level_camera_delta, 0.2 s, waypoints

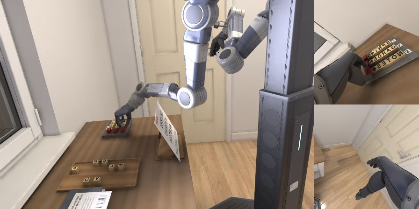R 328 216 1304, 0 100 0, -46 0 89, 96, tips 15 -12 123, 21 106 124, 4 106 125, -13 107 122, -28 104 102. L -233 501 1087, -12 99 0, 99 12 -1, 6, tips 16 -33 124, 16 -62 125, 7 -45 62, -10 -43 56, -22 -41 51. Base. Camera 550, -4 34 94, 99 10 0

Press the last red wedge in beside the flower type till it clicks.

R500500500500500500500 L496503500500500490494t503484495i502517494m500500500r500501500l500500500 B500500500
